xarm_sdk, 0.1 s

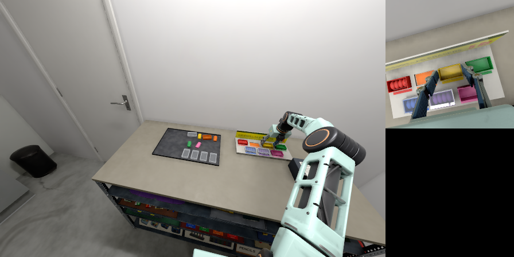R 748 -247 48, 35 0 -94, 0 -100 0, 71. Base. Camera 6 151 665, 79 15 -60, 18 -98 0
arm.set_servo_cartesian([748.2, -247.1, 47.8, -180.0, -20.3, 0.2])
arm.set_gripper_position(434)
base.move(0.0, 0.0, 0.0)

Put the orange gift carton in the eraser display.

arm.set_servo_cartesian([748.2, -247.1, 53.8, -179.9, -20.3, 0.2])
base.move(0.0, 0.1, 0.0)
